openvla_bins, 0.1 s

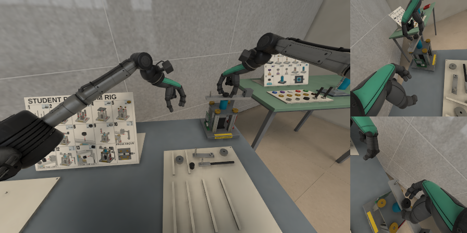R 237 -110 543, 2 83 56, -54 -47 70, 37, tips 15 21 125, 24 73 125, 6 73 126, -10 40 66, -21 39 59. L 6 -45 507, 16 88 45, -69 43 -58, 47, tips 15 -16 124, 23 -78 125, 7 -78 125, -10 -40 66, -21 -39 60. Base. Head 6 21. Camera 1209, -3 -82 -57

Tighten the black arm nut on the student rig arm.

128 129 128 128 126 127 73 128 130 128 128 126 128 128 126 128 128 128 128 128 128 128 128 128 128 128 128 128 124 128 128 128 128 128 128 128 128 128 128 128 128 128 128 128 128 128 128 128 128
